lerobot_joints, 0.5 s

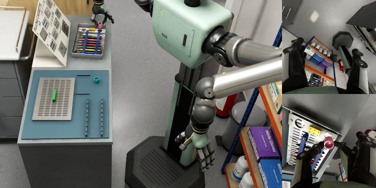R joints 49 116 -126 85 -18 21 -99, -30 -731 75, -3 0 -100, -97 23 3, 22, tips 0 -21 145, 23 78 145, 0 18 146, -23 78 145. L joints -20 124 19 121 -70 25 -133, 421 397 351, 0 0 -100, 0 -100 0, 126, tips 0 76 145, 23 -74 147, 0 -74 147, -23 -74 147. Torso joints 915. Base. Camera 1143 795 1487, -50 -47 -73, -74 67 6
{"right_j1.pos": 49.2, "right_j2.pos": 116.0, "right_j3.pos": -126.1, "right_j4.pos": 85.3, "right_j5.pos": -18.1, "right_j6.pos": 20.7, "right_j7.pos": -98.9, "right_grip.pos": 17, "right_thumb_x.pos": 0.0, "right_thumb_y.pos": -20.9, "right_thumb_z.pos": 144.6, "right_index_x.pos": 23.0, "right_index_y.pos": 78.1, "right_index_z.pos": 144.8, "right_middle_x.pos": 0.0, "right_middle_y.pos": 18.4, "right_middle_z.pos": 146.2, "right_ring_x.pos": -23.0, "right_ring_y.pos": 78.0, "right_ring_z.pos": 144.7, "left_j1.pos": -19.6, "left_j2.pos": 123.6, "left_j3.pos": 19.5, "left_j4.pos": 120.5, "left_j5.pos": -69.9, "left_j6.pos": 25.0, "left_j7.pos": -133.4, "left_grip.pos": 100, "left_thumb_x.pos": 0.0, "left_thumb_y.pos": 75.7, "left_thumb_z.pos": 144.9, "left_index_x.pos": 23.0, "left_index_y.pos": -74.1, "left_index_z.pos": 146.5, "left_middle_x.pos": 0.0, "left_middle_y.pos": -74.1, "left_middle_z.pos": 146.5, "left_ring_x.pos": -23.0, "left_ring_y.pos": -74.1, "left_ring_z.pos": 146.5, "t1.pos": 914.8, "forward.pos": 0.0, "left.pos": 0.0, "turn_left.pos": 0.0}

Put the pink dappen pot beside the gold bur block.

{"right_j1.pos": 51.5, "right_j2.pos": 112.8, "right_j3.pos": -130.4, "right_j4.pos": 82.4, "right_j5.pos": -15.9, "right_j6.pos": 21.4, "right_j7.pos": -97.5, "right_grip.pos": 5, "right_thumb_x.pos": 0.0, "right_thumb_y.pos": -9.2, "right_thumb_z.pos": 140.4, "right_index_x.pos": 23.0, "right_index_y.pos": 77.8, "right_index_z.pos": 145.0, "right_middle_x.pos": 0.0, "right_middle_y.pos": 0.7, "right_middle_z.pos": 139.0, "right_ring_x.pos": -23.0, "right_ring_y.pos": 78.1, "right_ring_z.pos": 144.7, "left_j1.pos": -19.6, "left_j2.pos": 123.6, "left_j3.pos": 19.5, "left_j4.pos": 120.5, "left_j5.pos": -69.9, "left_j6.pos": 25.0, "left_j7.pos": -133.4, "left_grip.pos": 100, "left_thumb_x.pos": 0.0, "left_thumb_y.pos": 75.8, "left_thumb_z.pos": 144.9, "left_index_x.pos": 23.0, "left_index_y.pos": -74.1, "left_index_z.pos": 146.5, "left_middle_x.pos": 0.0, "left_middle_y.pos": -74.1, "left_middle_z.pos": 146.5, "left_ring_x.pos": -23.0, "left_ring_y.pos": -74.1, "left_ring_z.pos": 146.5, "t1.pos": 914.8, "forward.pos": 0.0, "left.pos": 0.0, "turn_left.pos": 0.0}
